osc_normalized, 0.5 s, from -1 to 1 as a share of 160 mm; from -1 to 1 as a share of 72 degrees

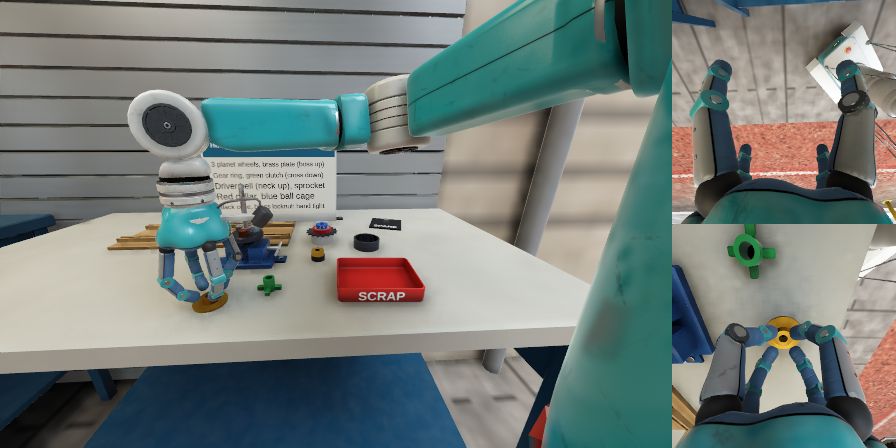R 469 -137 25, 0 0 -100, -7 100 0, 23, tips 0 -19 122, 18 0 122, 0 18 122, -19 0 122. L 471 249 130, 0 0 -100, 0 -100 0, 126, tips 0 73 123, 73 0 123, 0 -73 123, -73 0 123. Base. Head -46 18. Camera 142 -67 216, 66 -68 -32, -72 -70 0

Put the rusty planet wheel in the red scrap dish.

[0.003, -0.001, 0.071, 0.000, 0.000, 0.000, 0.45, 0.000, -0.046, 0.017, 0.060, 0.000, 0.018, 0.000, 0.048, 0.015, -0.054, 0.000, 0.016, 0.000, 0.000, 0.000, 0.000, 0.000, 0.000, -1.00, 0.000, 0.000, 0.000, 0.000, 0.000, 0.000, 0.000, 0.000, 0.000, 0.000, 0.000, 0.000, 0.000, 0.000, 0.000, 0.000, 0.000]
